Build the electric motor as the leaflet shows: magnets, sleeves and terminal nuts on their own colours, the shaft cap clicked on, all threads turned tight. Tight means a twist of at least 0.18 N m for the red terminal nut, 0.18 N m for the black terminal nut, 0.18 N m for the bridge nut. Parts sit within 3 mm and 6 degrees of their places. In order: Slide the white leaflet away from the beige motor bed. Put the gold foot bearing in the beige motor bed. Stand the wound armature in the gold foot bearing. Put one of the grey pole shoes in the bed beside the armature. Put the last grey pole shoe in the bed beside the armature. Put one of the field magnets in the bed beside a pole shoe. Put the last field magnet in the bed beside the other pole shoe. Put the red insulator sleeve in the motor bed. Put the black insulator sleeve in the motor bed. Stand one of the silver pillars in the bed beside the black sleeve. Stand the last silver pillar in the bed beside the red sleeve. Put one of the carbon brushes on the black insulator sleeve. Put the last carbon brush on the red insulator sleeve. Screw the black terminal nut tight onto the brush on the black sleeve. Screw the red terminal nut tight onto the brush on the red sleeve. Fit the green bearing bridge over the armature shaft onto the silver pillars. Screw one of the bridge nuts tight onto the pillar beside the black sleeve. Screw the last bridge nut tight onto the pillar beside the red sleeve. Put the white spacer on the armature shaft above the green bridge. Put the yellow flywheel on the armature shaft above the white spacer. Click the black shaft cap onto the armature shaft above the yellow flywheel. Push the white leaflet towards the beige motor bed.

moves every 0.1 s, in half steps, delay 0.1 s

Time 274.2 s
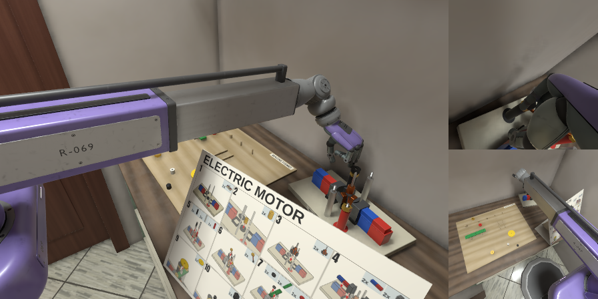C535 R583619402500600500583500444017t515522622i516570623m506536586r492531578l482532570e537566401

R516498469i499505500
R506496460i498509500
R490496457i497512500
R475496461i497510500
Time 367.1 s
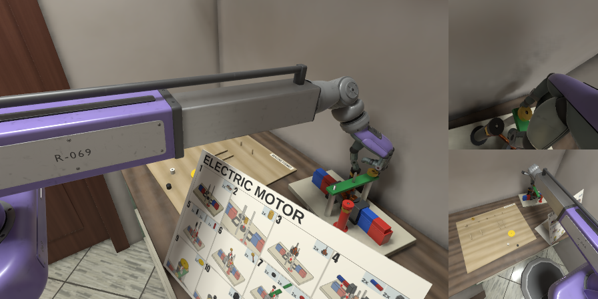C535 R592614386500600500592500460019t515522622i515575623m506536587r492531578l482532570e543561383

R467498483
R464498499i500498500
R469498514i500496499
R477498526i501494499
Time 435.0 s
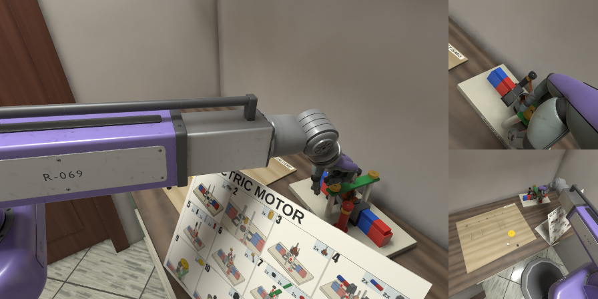C535 R559614371499600500581500559015t515522622i516568622m507536586r491531578l482532570e515561344

R531498490i498508500
R523500496i498503500
R514498503i499500500
R506498503i500498500
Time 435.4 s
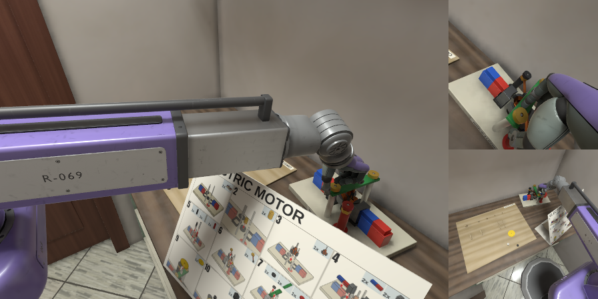C535 R565614370499600500581500559020t515522622i515577623m507536586r491531578l482532570e520561344

R500498500i500497500m500500501
hold
Ri500499500
R496498497
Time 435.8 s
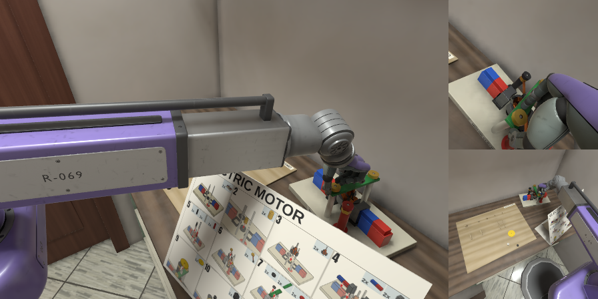C535 R565614371500600500581500559019t515522622i515574623m507536587r491531578l482532570e521561345

R495498493
R494498489
R492498486
R492498486500500498500
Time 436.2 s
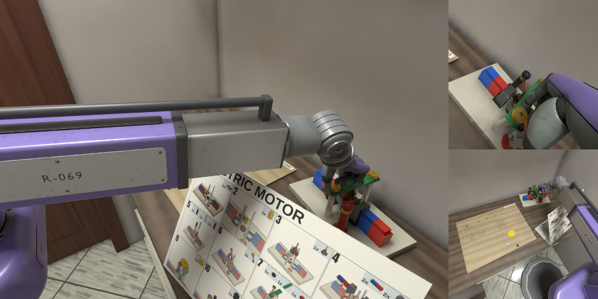C535 R565614370500600500581500559018t515522622i515574623m507536587r491531578l482532570e520561344

R492498486
R494498487
R495498485i500496499
R493498484
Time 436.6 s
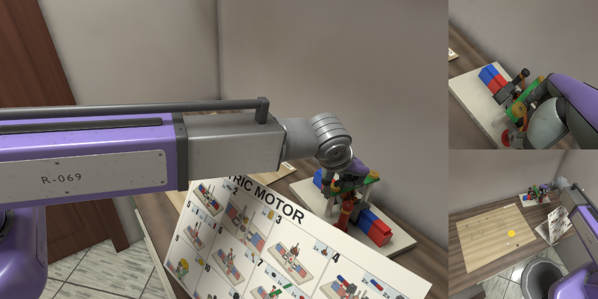C535 R564614368501600500581499559021t515522622i515578623m507536587r491531578l482532570e519561342

R493498484i501493499
R492498486i501491500
R490498488i502489500
R486498489i502489500
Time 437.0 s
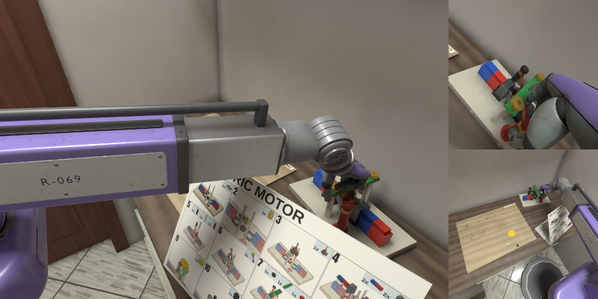C535 R563614365501600500581499559021t515522622i514579623m507536587r491531578l482532570e518561340

R483498491i502488500
R483498495i502487499
R482498499
R484498501
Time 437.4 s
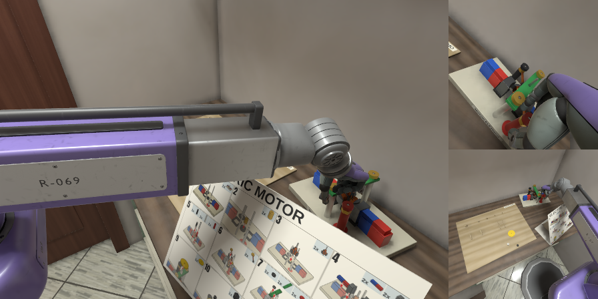C535 R561614363501600500581499558016t515522622i515568622m507536587r491531578l482532570e516561338

R485498501i501500500
R487498504i500506501
R487498506i499507501
R489498506i499506501
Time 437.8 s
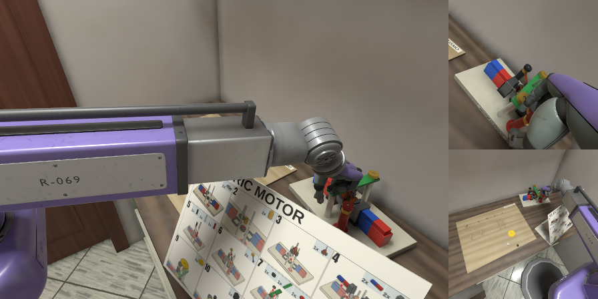C535 R558614364501600500581499559015t515522622i516568622m507536587r491531578l482532570e514561338

R490498508i499506500
R494500511i499506500
R496500511
R496498511i499506500
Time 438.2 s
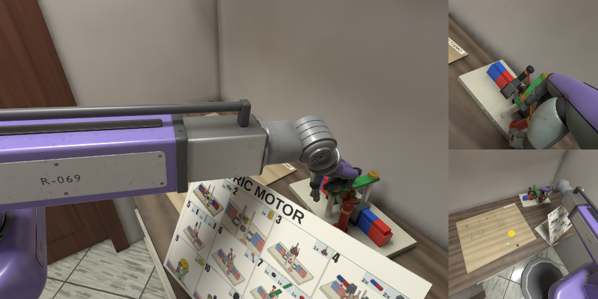C535 R557614366501600500581499559016t515522622i515570622m507536587r491531578l482532570e512561340

R500498512i500508501
R502498513
R506498513i500508500
R506498511500500500500i499510500
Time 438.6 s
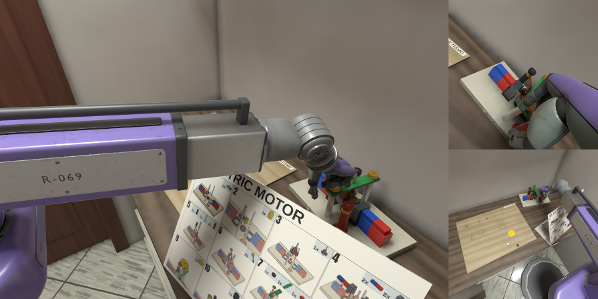C535 R556614368500600500581500559016t515522622i516570623m507536587r491531578l482532570e512561342

hold
Ri498511500
hold
Ri498508500
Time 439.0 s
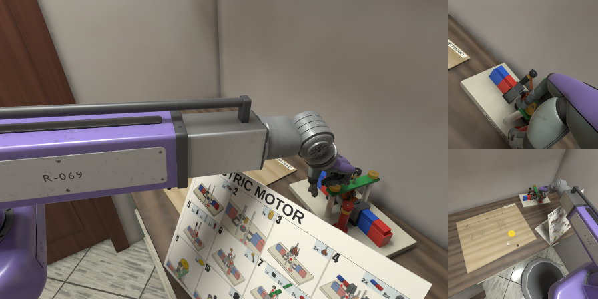C535 R557614369500600500581500559018t515522622i516574623m507536587r491531578l482532570e512561343

hold
R501498504
R495498513
R502498519i498504499
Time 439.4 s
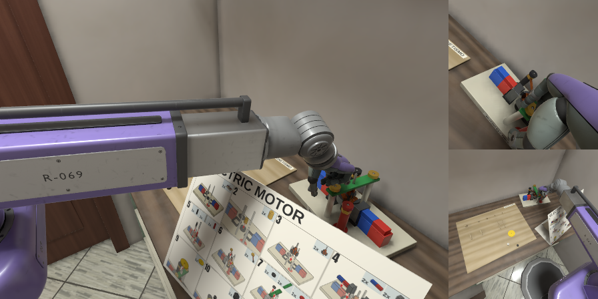C535 R557614370500600500581500559021t515522622i515578623m507536587r491531578l482532570e512561343

R521500518i499499500
R542500506i501495500
R547498491i501494500
R536498481
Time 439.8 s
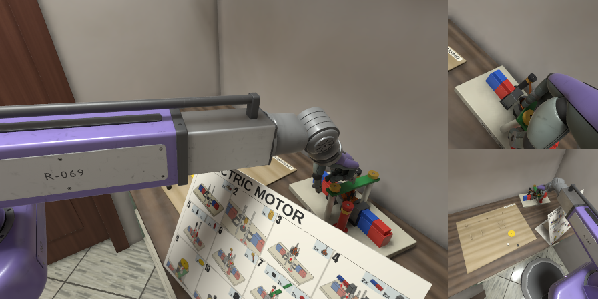C535 R562614373500600500581500559020t515522622i515577623m507536587r491531578l482532570e516561346

R519498485
hold
hold
R498498500
R498498500500498500500i500499500
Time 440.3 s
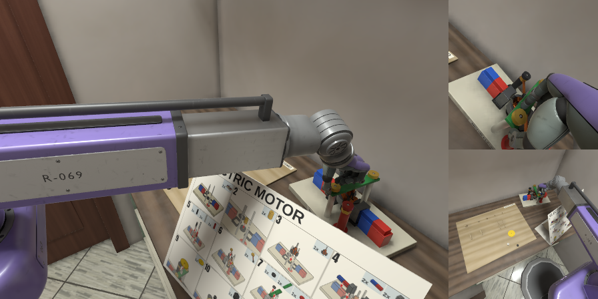C535 R565614371500600500581500559019t515522622i515574623m507536587r491531578l482532570e521561344

R502498502500480500500t500503500i500496500
R504498503500464500500
R504498503500470500500t500504500i500496500
Rt500504500i500495500
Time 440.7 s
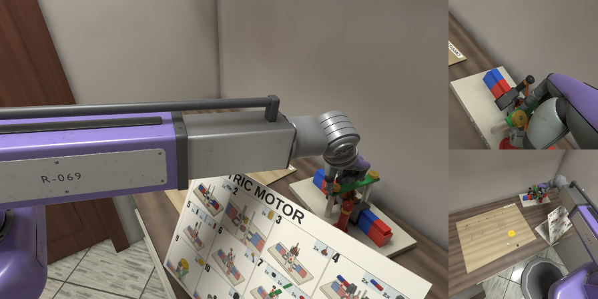C535 R566614371500600500571500570015t515524622i515571623m507536587r491531578l482532570e523561343

R498498500500496500500t500504500
Rt500504500i501495499
Rt500504500i501495499
Rt500499500i501497500
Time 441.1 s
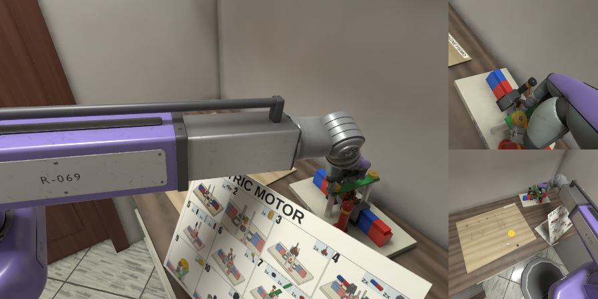C535 R566614371500600500569500572008t515528622i516565622m507536587r491531578l482532570e525561343

Rt500505499m500500499
Rt501515495i501488497m500499496r501499497l501500498
Rt503525490i503478493m500498496r501499496l502499496
Rt503526489i504477492m500498496r500499496
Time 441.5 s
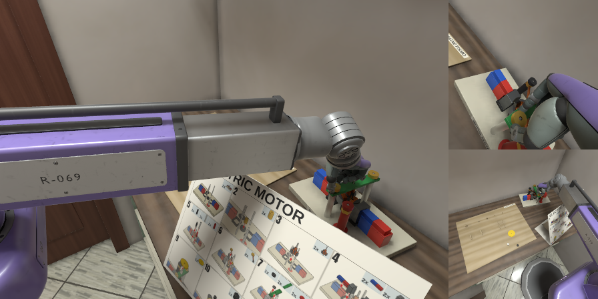C535 R566614371500600500569500572005t515529622i516563622m507536585r491531576l482532569e525561343

Ri504476492m500498496r500499496l502500496
Rm500498496r500499496l502500496
Rm500499496r500499496l501500496
R500498500500510500500m500499496r500499496l501499496
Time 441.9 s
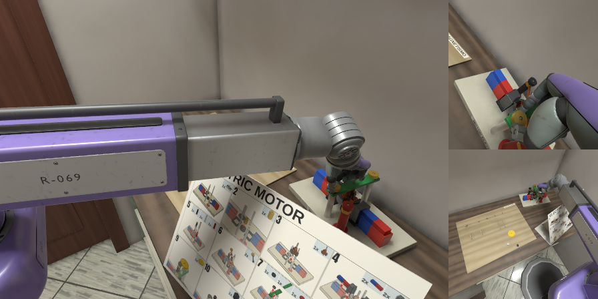C535 R566614371500600500569500572003t515530621i516563622m507533580r492529572l484531563e525561343

R500498500500530500500m500499496r500499496l500499496
R500498498500546500500m500499496r500499496l500500497
R500498498500552500500i504477492m500499496r500499496
R500498498500554500500m500499496r500500496l500501498
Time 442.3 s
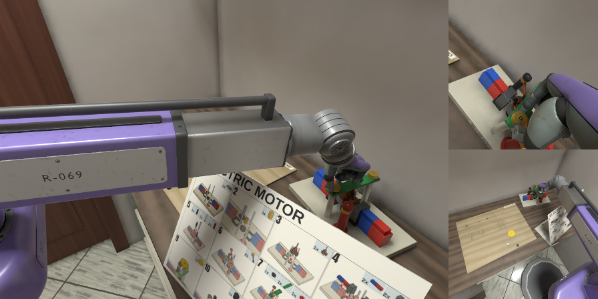C535 R566614371500600500582500557003t515530621i516563622m507532575r492528568l483530558e522561345

R500498498500554500500
R500498498500554498500m500500497
R498498498500552498500
R498498498498552500500m500501498r500501498
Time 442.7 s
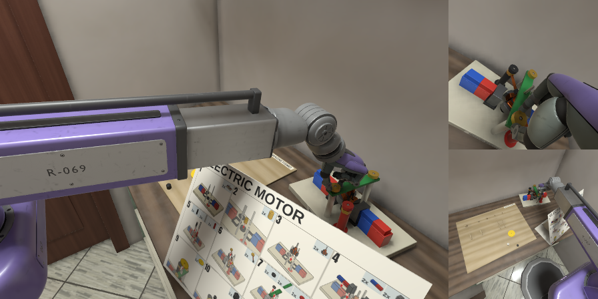C535 R566614371500600500597500525002t515530621i516563622m507532571r492528565l483531556e517561351

R498498498498554500500
R500498498498554500500
R498498498500554500500
R500498498500552500500
